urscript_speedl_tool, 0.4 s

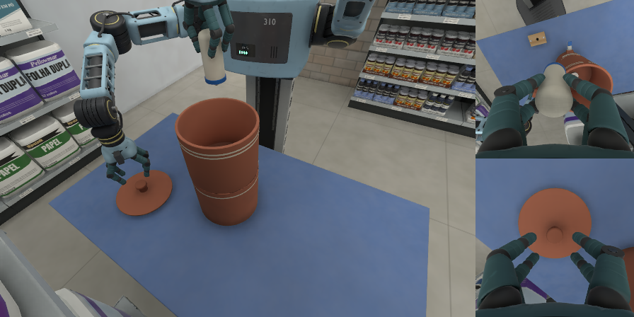R -344 493 426, 0 100 0, 92 0 40, 52, tips 19 -34 131, 19 34 131, -19 34 131, -19 -34 131. L -66 169 507, 0 100 1, 69 0 -72, 24, tips 20 19 130, 19 -21 130, -19 -23 131, -19 21 131. Base. Camera 596, -4 72 69, 100 5 0

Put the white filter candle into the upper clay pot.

speedl(in_tool([-0.001, 0.000, 0.000, 0.00, 0.00, 0.00]), a=5) # right
rq_move(136) # right
set_thumb([0.000, 0.000, 0.000]) # right
set_index([0.000, 0.000, 0.000]) # right
set_middle([0.000, 0.000, 0.000]) # right
set_ring([0.000, 0.000, 0.000]) # right
speedl(in_tool([-0.155, 0.150, 0.002, -0.01, -0.02, -1.09]), a=5) # left
rq_move(233) # left
set_thumb([0.000, 0.000, 0.000]) # left
set_index([0.000, 0.000, 0.000]) # left
set_middle([0.000, 0.000, 0.000]) # left
set_ring([0.000, 0.000, 0.000]) # left
set_base([0.000, 0.000, 0.000])
